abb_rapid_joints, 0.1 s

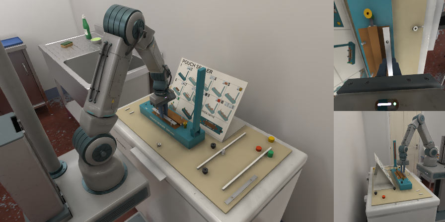R joints -1 24 23 123 -16 35 -55, 443 144 97, 0 0 -100, -100 -1 0, 14. Torso joints 552. Base. Camera -73 -601 764, 48 66 -58, 78 -62 -6
MoveAbsJ [-0.5,24.2,23.5,123.2,-16.4,35.4,-55.0], vmax, fine, tool0;
g_MoveTo 14.0;
Set_torso [551.7];
Set_base [0.0,0.0,0.0];

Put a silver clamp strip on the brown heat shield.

MoveAbsJ [-0.9,24.7,23.2,123.3,-16.8,34.9,-54.7], vmax, fine, tool0;
g_MoveTo 9.7;
